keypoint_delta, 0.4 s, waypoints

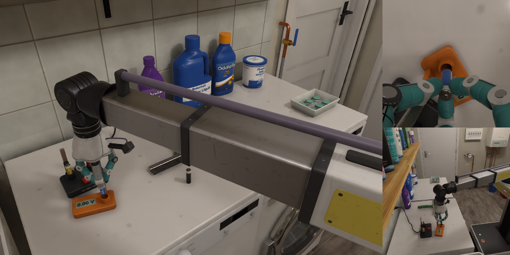R -231 520 544, 1 100 0, -65 0 -76, 8, tips 0 -12 145, 10 6 145, -10 6 145. Camera 613, 0 55 83, 100 0 0

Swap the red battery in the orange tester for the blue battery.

R500529500495500494505500506t500514492i482489488m519490487
